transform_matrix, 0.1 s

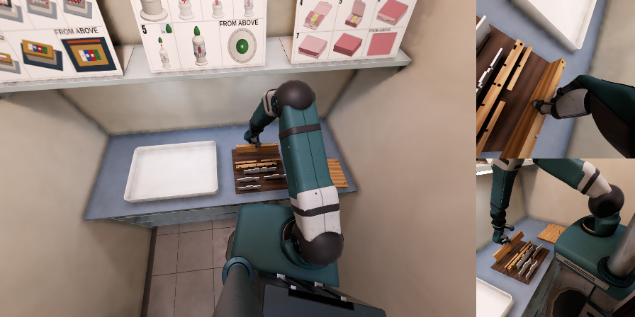R 570 180 149, 20 -51 -84, 19 86 -47, 0, tips 51 36 120, 20 40 115, 5 36 70. Base. Camera 4 185 964, 47 9 -88, 18 -98 0
matrix: -0.961 0.194 0.197 0.570 0.069 0.858 -0.508 0.180 -0.267 -0.475 -0.838 0.149; gripper: 0.000; thumb: 0.051 0.036 0.120; index: 0.020 0.040 0.115; middle: 0.005 0.036 0.070
base: 0.000 0.000 0.000

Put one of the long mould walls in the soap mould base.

matrix: -0.962 0.193 0.193 0.570 0.070 0.858 -0.509 0.180 -0.264 -0.476 -0.839 0.149; thumb: 0.044 0.038 0.122; index: 0.020 0.041 0.115; middle: 0.005 0.036 0.071
base: 0.000 0.000 0.001
